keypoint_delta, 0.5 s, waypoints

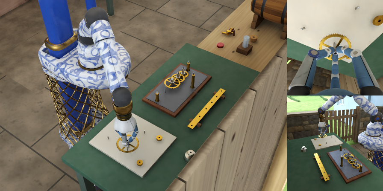R -114 1196 944, 1 100 -3, 79 -3 -61, 7, tips 0 -10 146, 10 5 146, -11 6 146. Base. Camera 2094, -3 70 71, 100 4 0

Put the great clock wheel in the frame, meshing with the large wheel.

R536475675584466385569445400t500509495i487493492m513492492 B500500500
